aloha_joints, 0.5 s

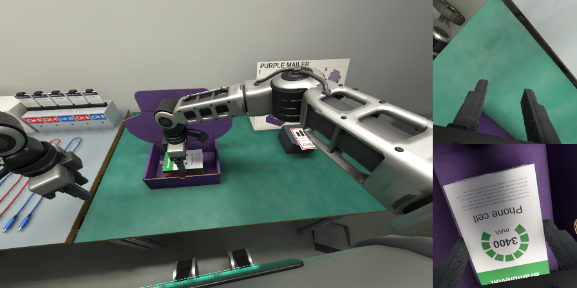R joints 83 -1 -105 73 88 -74 -11, 433 60 70, -1 0 -100, -100 6 1, 84. L joints 108 78 -121 126 85 -77 -12, 332 315 142, 0 1 -100, 87 50 0, 40. Torso joints 429. Base. Head -9 50. Camera 116 -12 517, 64 -10 -77, -15 -99 0
[1.891, 1.353, -2.120, 2.204, 1.479, -1.346, -0.206, 0.37, 1.453, -0.009, -1.841, 1.282, 1.536, -1.287, -0.198, 0.76, 0.429, 0.000, 0.000, 0.000, -0.155, 0.871]

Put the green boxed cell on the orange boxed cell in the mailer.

[1.890, 1.354, -2.120, 2.204, 1.479, -1.346, -0.206, 0.37, 1.418, -0.013, -1.857, 1.260, 1.506, -1.257, -0.204, 0.74, 0.429, 0.000, 0.000, 0.000, -0.155, 0.871]
